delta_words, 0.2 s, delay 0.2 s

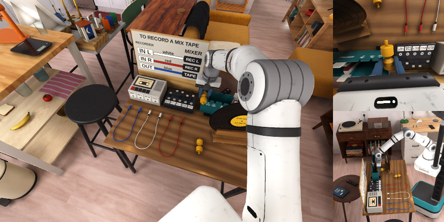R 199 608 532, 1 100 -1, -97 1 25, 30. Base. Head 55 55. Camera 779, 0 82 58, 100 0 0

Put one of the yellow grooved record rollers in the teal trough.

R right 55 down 10 away 53 tipaway 1 cw 2 close 30 B500500500
